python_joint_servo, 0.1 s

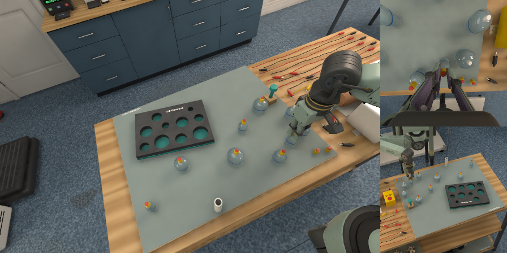R joints 89 104 -67 131 -64 98 -138, 529 -109 89, 0 0 -100, 8 -100 0, 13. Torso joints 572. Base. Camera 296 251 624, 57 -5 -82, -25 -96 -11
arm.servo_j([1.557, 1.817, -1.161, 2.288, -1.110, 1.703, -2.413])
arm.gripper.move(0.013)
torso.move(0.572)
base.move(0.000, 0.000, 0.000)

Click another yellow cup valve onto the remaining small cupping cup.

arm.servo_j([1.558, 1.815, -1.165, 2.291, -1.115, 1.700, -2.412])
arm.gripper.move(0.031)
